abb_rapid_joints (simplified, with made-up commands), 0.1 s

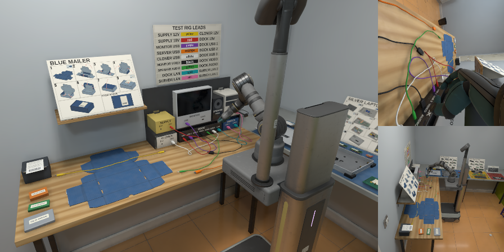R joints -10 46 -45 97 -96 -82 -1, 526 -62 139, 56 10 -82, -17 99 0, 10, tips 15 24 91, 14 55 92, 5 36 62. Torso joints 580. Base. Camera -639 832 753, 80 -45 -40, -50 -87 -1
MoveAbsJ [-9.7,46.1,-45.4,97.3,-96.4,-82.2,-0.8], v10, fine, tool0;
g_MoveTo 9.5;
Set_thumb [14.6,23.8,90.6];
Set_index [14.4,55.4,91.7];
Set_middle [5.1,36.5,62.4];
Set_torso [580.3];
Set_base [0.0,0.0,0.0];

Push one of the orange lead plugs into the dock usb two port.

MoveAbsJ [-9.6,46.3,-45.2,97.7,-95.6,-81.5,-0.9], v20, fine, tool0;
g_MoveTo 11.5;
Set_thumb [14.6,21.8,90.6];
Set_index [14.4,57.4,91.7];
Set_middle [4.7,36.5,62.0];
